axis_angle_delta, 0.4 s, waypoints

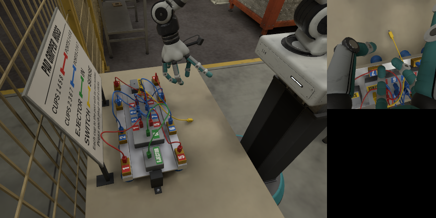R 479 -75 187, -26 23 -94, 84 53 -11, 41, tips 0 -29 147, 112 -36 130, 17 23 147, -17 23 146, -113 -37 129. Base. Camera 695 518 668, -16 -67 -73, -97 22 1

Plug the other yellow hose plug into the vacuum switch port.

position: -4.2 7.0 -10.0; rotation: -0.79 0.26 -0.56 28.6; gripper: 4.1; thumb: 0.0 0.0 0.0; index: 0.1 -0.1 -0.1; middle: 0.0 0.0 0.0; ring: 0.0 0.0 0.0; little: 0.0 0.0 0.0
base: 0.0 0.0 0.0
